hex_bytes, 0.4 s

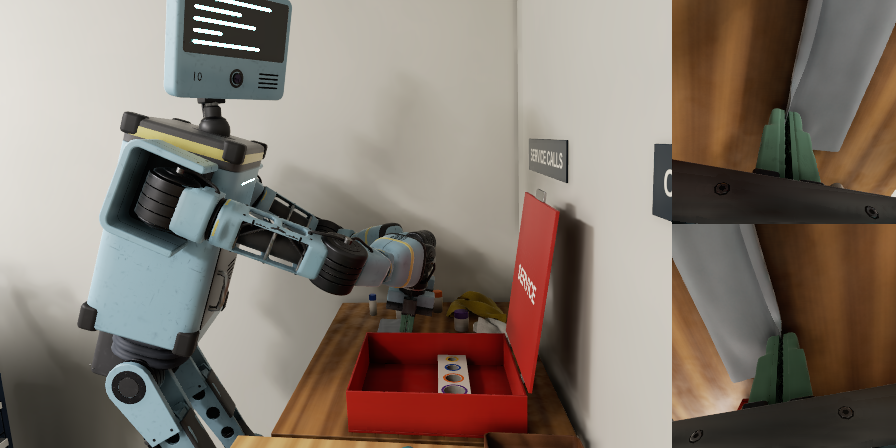R 139 489 1234, -18 98 4, 97 18 -18, 2. L 166 488 1386, -19 98 4, -96 -20 19, 2. Base. Camera 1285, -1 16 99, 100 6 0

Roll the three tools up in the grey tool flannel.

8038A684A87C7ED803F857F37528447827F57FDF56800800800
